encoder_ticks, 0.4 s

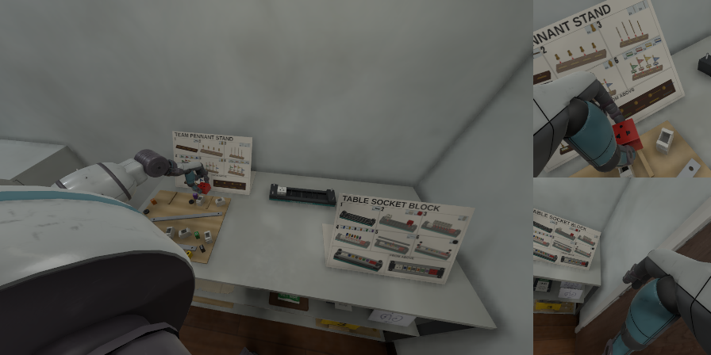R joints -56 51 129 138 117 -101 15, 151 -498 588, 0 0 -100, 100 0 0, 119, tips 21 -14 152, 30 130 154, 6 130 154. L joints -35 55 39 113 64 -48 23, 428 618 121, 7 -23 -97, -95 -31 0, 24, tips 21 -26 153, 23 -86 155, 9 -55 79. Torso joints 548. Base. Head 34 44. Camera 123 46 731, 59 40 -70, 56 -83 0
1407,2630,3519,3621,3380,902,2221,119,21,-14,152,30,130,154,6,130,154,1645,2678,2491,3336,2771,1498,2309,24,21,-26,153,23,-86,155,9,-55,79,548,0,0,2048,2438,2551

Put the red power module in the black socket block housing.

1409,2630,3524,3620,3383,901,2221,119,21,-14,152,30,130,154,6,130,155,1795,2740,2313,3403,2603,1451,2552,9,22,-43,150,25,-70,151,9,-56,79,547,0,0,2048,2437,2551
